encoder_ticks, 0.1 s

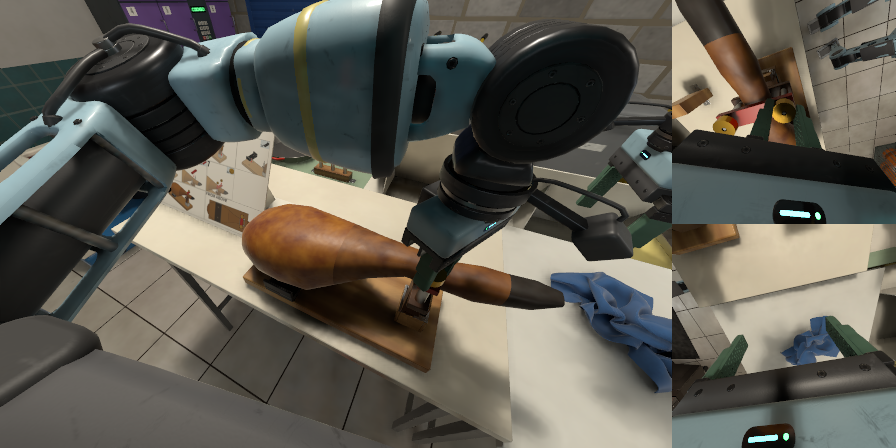R joints 116 48 -66 90 -89 114 -37, 531 -314 235, 0 0 -100, 98 -18 0, 110. L joints 133 4 -84 98 109 -94 -38, 376 -62 229, 0 0 -100, -73 69 0, 28. Torso joints 419. Base. Head 14 45. Camera 187 20 479, 69 17 -70, 25 -97 0
3370,2591,1294,3070,1030,3350,1624,110,3561,2094,1088,3162,3283,978,1617,28,419,0,0,2048,2210,2556

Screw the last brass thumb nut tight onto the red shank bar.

3370,2591,1294,3069,1030,3350,1622,110,3552,2090,1096,3160,3275,970,1545,21,418,0,0,2048,2210,2556
